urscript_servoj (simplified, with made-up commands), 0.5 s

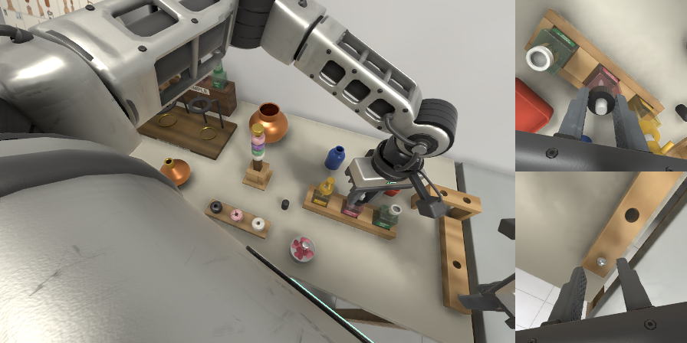R joints 63 66 -86 120 -110 78 -4, 349 -265 60, 0 0 -100, 86 -51 0, 35. L joints 91 9 -110 94 -90 70 -53, 391 -15 88, 0 0 -100, -67 75 0, 28. Torso joints 393. Base. Head 37 57. Camera 96 42 503, 43 33 -84, 60 -80 0
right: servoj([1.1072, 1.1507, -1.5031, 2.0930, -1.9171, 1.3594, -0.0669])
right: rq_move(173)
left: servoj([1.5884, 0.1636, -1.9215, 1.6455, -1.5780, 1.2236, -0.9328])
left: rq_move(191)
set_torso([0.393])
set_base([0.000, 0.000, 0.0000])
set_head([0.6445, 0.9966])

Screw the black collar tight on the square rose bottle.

left: servoj([1.5812, 0.1647, -1.9142, 1.6458, -1.5869, 1.2328, -1.9978])
left: rq_move(203)
set_base([0.000, 0.000, 0.0001])
